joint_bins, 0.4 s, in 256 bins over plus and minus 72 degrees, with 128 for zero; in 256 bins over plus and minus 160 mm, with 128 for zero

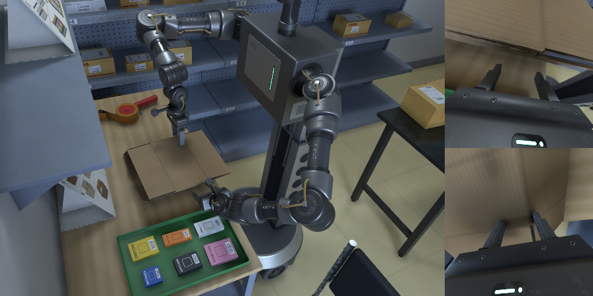R joints 95 13 -110 114 -67 -3 8, 431 -75 159, 0 8 -100, 1 -100 -8, 60. L joints 55 53 -97 103 -20 17 -139, 417 154 62, 1 -85 -53, -100 -2 0, 70. Torso joints 812. Base. Camera 807 938 1123, -36 -63 -68, -89 45 6

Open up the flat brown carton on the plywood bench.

127 127 128 127 128 128 128 139 129 129 128 127 127 130 128 162 128 128 128 128
